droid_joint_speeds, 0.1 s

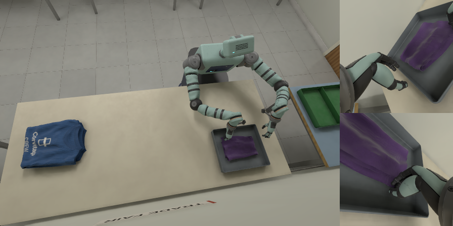R joints 86 22 -38 75 79 -133 118, 660 -44 20, -15 6 -99, 91 -38 -16, 9, tips 13 28 105, 18 49 105, 3 51 105. L joints 89 56 -42 86 93 -95 59, 687 187 116, -1 0 -100, -97 24 1, 42, tips 12 -12 105, 18 -67 106, 4 -67 106. Torso joints 106. Base. Camera 923 -579 1202, -39 12 -92, 15 99 6

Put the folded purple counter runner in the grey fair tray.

[0.05, 0.01, 0.00, 0.01, -0.04, 0.00, -0.01, 0.83, 0.000, 0.000, 0.000, 0.000, 0.000, 0.000, 0.000, 0.000, 0.000, 0.00, 0.00, 0.00, 0.00, 0.00, 0.00, 0.00, 0.47, 0.000, 0.000, 0.000, 0.000, 0.000, 0.000, 0.000, 0.000, 0.000, 0.001, 0.000, 0.000, 0.00]
